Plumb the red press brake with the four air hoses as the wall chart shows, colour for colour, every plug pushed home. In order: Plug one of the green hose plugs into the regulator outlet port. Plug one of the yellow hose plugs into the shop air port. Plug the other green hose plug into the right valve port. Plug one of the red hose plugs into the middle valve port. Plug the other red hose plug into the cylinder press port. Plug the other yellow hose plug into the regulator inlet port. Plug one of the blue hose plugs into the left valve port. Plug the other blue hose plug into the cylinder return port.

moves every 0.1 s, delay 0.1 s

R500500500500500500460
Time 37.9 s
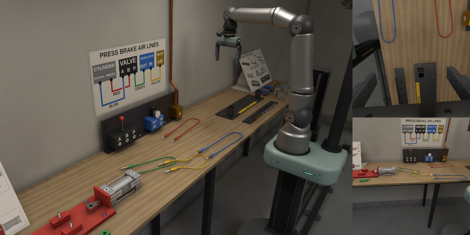C524 R571584619500600500422500563110e632531553

R497500497500500500460
R491501491499501501460
R481503482498503502460
R470504472497504503460
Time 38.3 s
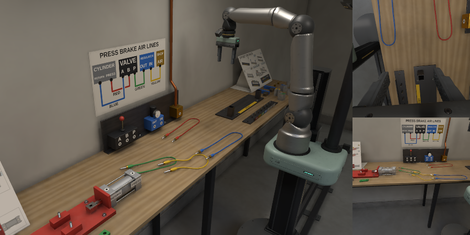C524 R566585615498600499423500564037e632531553

R463504465496504503489
R460505463495505503500
R460506463495505504500
R460508462496505504500
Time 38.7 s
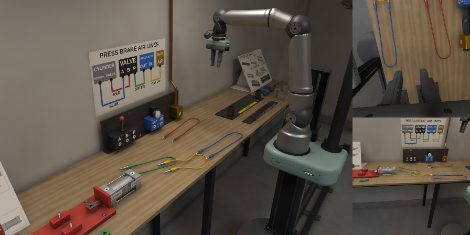C524 R549587600493599492428500569026e628531553

R460511462496505504500
R461514464496505504500
R462516464496505505500
R462518464496505505500e487504507
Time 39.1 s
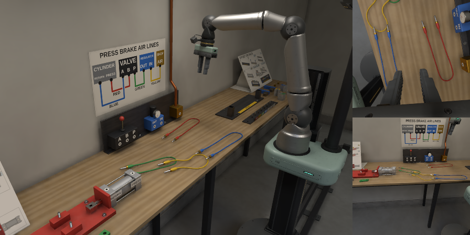C524 R532593583486598488434500575026e623533555

R462521465497505504500
R463523468497505504500
R464525466497504505500
R465526467497504505500
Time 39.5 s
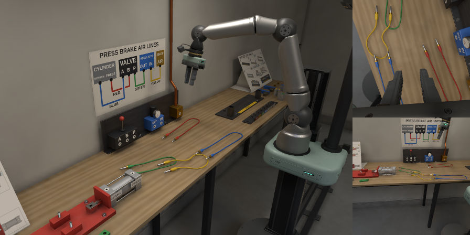C524 R515603568480597484439500580026e615535558

R466528469497504504500
R466530470497504504500
R467531470497504505500
R467533470497505505500
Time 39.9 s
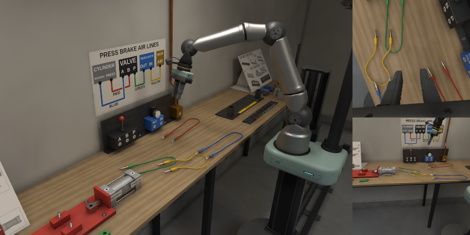C524 R500616555473594481445500583026e604540559

R468534471498504504500
R469535473498504504500
R470536474498504504500e471517500
R470536474498504504500
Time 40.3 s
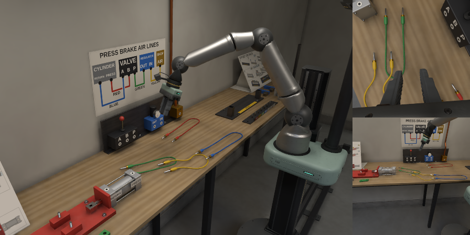C524 R484633541466592480451501587026e591547559

R470537474498504505500
R471539475499504505500
R471539476499503504500
R471539476498503504500
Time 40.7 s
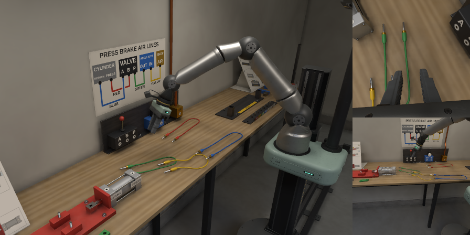C524 R473648531460590480455500589026e577557555

R473537477498504504500
R475534478499503504500
R479527483500502503500
R486518490500502502500
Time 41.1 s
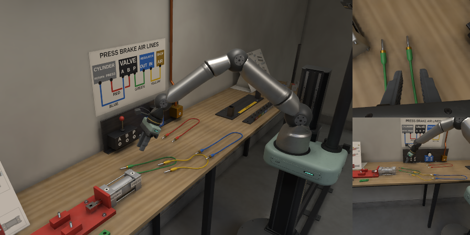C524 R462663521456587480459500591026e566568549

R493509496
R497503499
R499501501500500501500
hold
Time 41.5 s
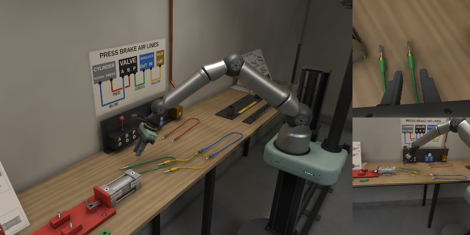C524 R460665520454587480460500592026e564570548

hold
R497503499
R493507497500498500500
R488515494500497500500
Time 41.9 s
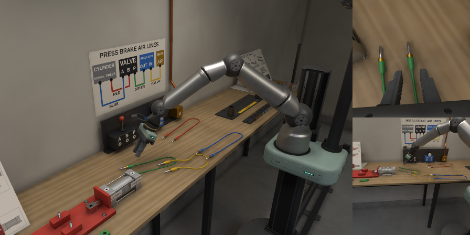C524 R459667519454586479459500591026e563572548

R483522492500496500500
R484525492500496500500
R489524495
R495517497500499501500
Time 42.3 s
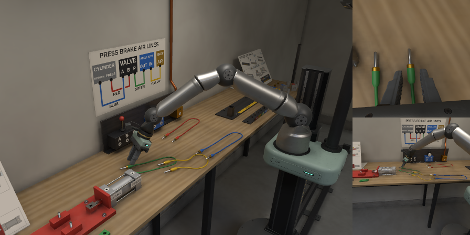C524 R452677517455587477455500589026e556583547

R498511498
R500505500
hold
hold
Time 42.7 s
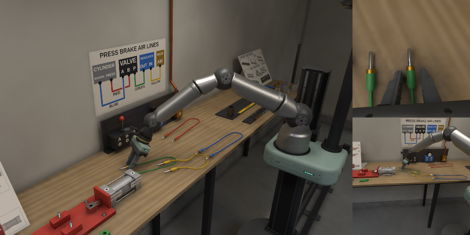C524 R452680516455586477454500589026e555585547

R500500500500500500474
hold
hold
hold
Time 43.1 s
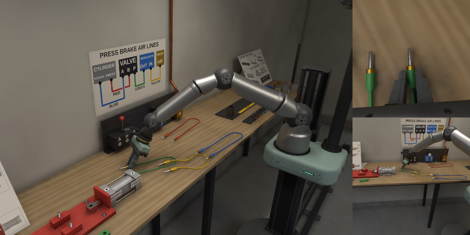C524 R452680516455586477454500589012e555585547

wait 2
R500494500
R500485501
R502472504499501500500
R505462507499503500500
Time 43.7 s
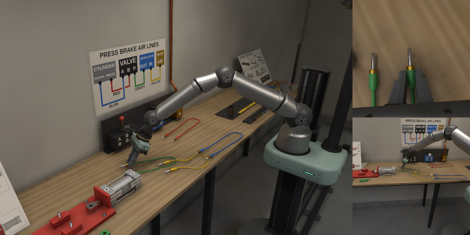C524 R453671517454586477455500589012e557581547

R508455513500505500500
R510454518501507499500
R515457526500510499500
R519463532500514499500
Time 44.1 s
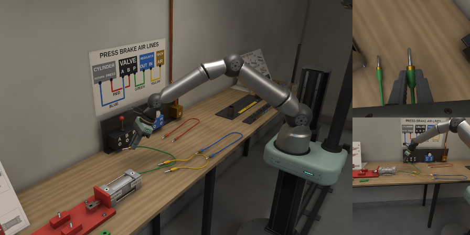C524 R457654525453586482465500594012e567566548

R523472539500519500500
R525481543500523499500
R527488546500525499500
R528494547501526499500
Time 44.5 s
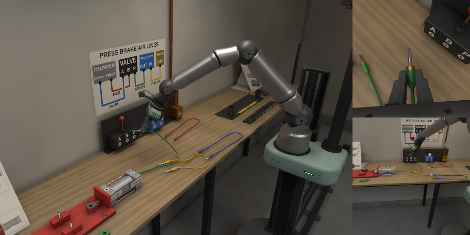C524 R468644543450586498497501600012e579553545

R529498547501527499500
R529501548500527499500
R529506548500526499500
R529511547501525499500e506497492
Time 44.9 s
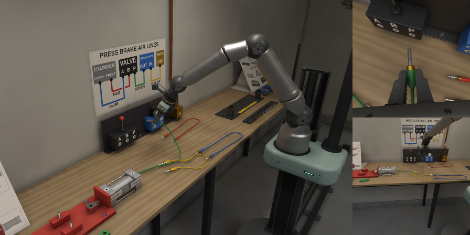C524 R482645564454587517536501593012e585548539

R528519543501522499500e500501493
R524527539500519500500
R515537529500512500500
R507542521500506499500
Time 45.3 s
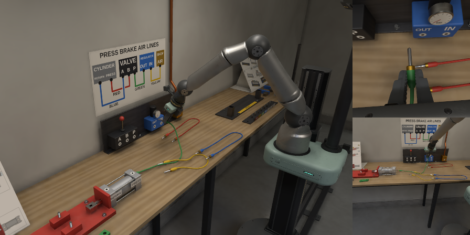C524 R492656580460587529560501580012e582550538

R497537518
R490527516500501500500
R489516511
R492508506
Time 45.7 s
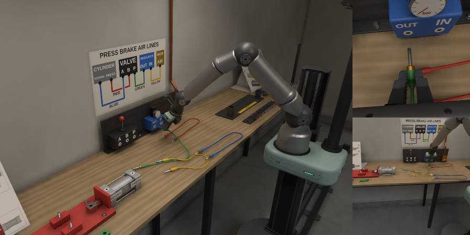C524 R489669587462587530563500578012e574558541

R496502503
R499501501
hold
hold
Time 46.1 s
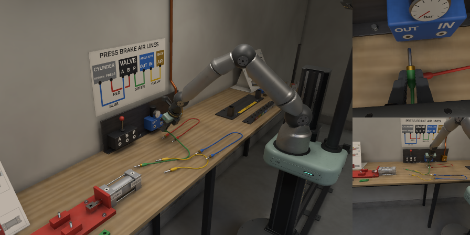C524 R488670588462587530563500578012e573559542

R499500501
R494499504
R490498507500500499500
R490500507
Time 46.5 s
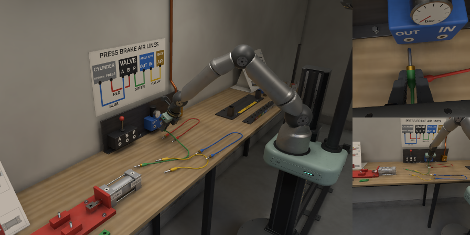C524 R486669589462587530563500578012e572560543

R492502506
R494502505
R495500504500499500500
R495499503
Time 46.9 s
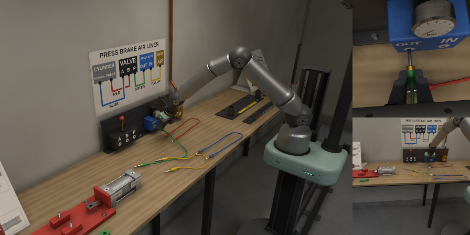C524 R483670592463588530562500578012e570562546

hold
hold
hold
R496500503
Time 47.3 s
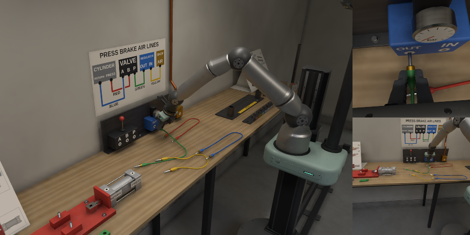C524 R482670592463588530562499578012e570563546

R492500506
R489500508
R487499509
R486499510
